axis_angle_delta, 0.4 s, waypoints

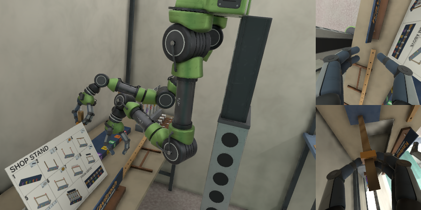R 603 86 245, -14 54 -83, -99 -7 12, 27, tips 0 -22 145, 12 24 147, -12 19 146. L 350 145 179, -32 15 -93, 93 23 -28, 40, tips 0 29 146, 12 -28 147, -12 -28 146. Base. Camera -105 1002 794, 30 -89 -36, -93 -35 10

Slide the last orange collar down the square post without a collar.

right position: 0.1 -0.1 -10.2; rotation: 0.00 -0.06 -1.00 0.5; gripper: 1.2; thumb: 0.0 0.8 -0.2; index: 0.0 -1.2 -0.4; middle: 0.0 -0.3 -0.1
left position: 0.0 0.0 0.0; rotation: 0.97 0.24 0.00 0.1; gripper: 4.0; thumb: 0.0 0.0 0.0; index: 0.0 0.0 0.0; middle: 0.0 0.0 0.0
base: 0.0 0.0 0.0
